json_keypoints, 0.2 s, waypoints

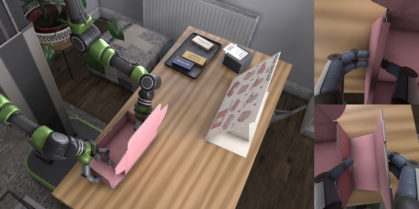R 462 -158 847, 51 -3 -86, -6 -100 0, 60, tips 0 -39 140, 12 38 142, -12 38 142. L 487 129 817, 11 0 -99, -5 -100 0, 4, tips 0 20 129, 12 -2 128, -12 -2 127. Base. Camera 850 -451 1900, -28 53 -80, 86 51 3
{"right": {"points": [401.0, -154.0, 950.2, 464.7, -118.2, 847.1, 460.1, -197.7, 847.4], "thumb": [0.0, -38.6, 140.2], "index": [11.5, 38.1, 141.5], "middle": [-11.5, 38.3, 141.6]}, "left": {"points": [474.0, 129.5, 936.1, 486.4, 116.7, 816.8, 487.6, 141.2, 816.8], "thumb": [0.0, 19.7, 129.4], "index": [11.5, -1.7, 127.7], "middle": [-11.5, -2.0, 126.5]}, "base": [0.0, 0.0, 0.000]}

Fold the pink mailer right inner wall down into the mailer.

{"right": {"points": [398.0, -140.9, 964.3, 461.9, -104.4, 861.1, 457.2, -185.4, 861.5], "thumb": [0.0, -39.2, 140.3], "index": [11.5, 38.1, 141.6], "middle": [-11.5, 39.1, 141.7]}, "left": {"points": [473.8, 129.9, 934.2, 486.6, 118.9, 815.0, 487.6, 138.9, 814.9], "thumb": [0.0, 5.4, 122.0], "index": [11.5, 8.3, 119.7], "middle": [-11.5, 9.0, 119.5]}, "base": [-0.2, 0.3, 0.000]}
